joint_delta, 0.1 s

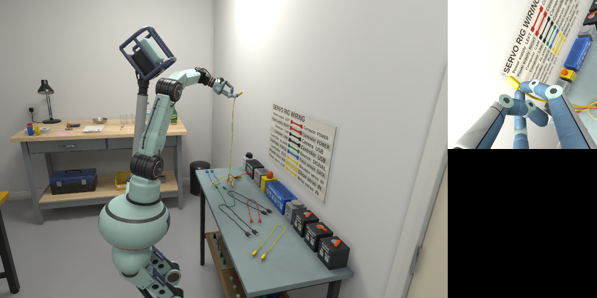R joints -58 14 69 -71 80 -102, 495 313 575, 85 -32 -42, -42 8 -90, 13, tips 0 28 103, 8 0 143, -8 -1 143. Torso joints 266. Base. Camera 4 -1278 795, 24 92 -32, 97 -25 3

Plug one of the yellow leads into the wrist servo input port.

R485503493498516502498t500500499i486498492m514499493 B500500500
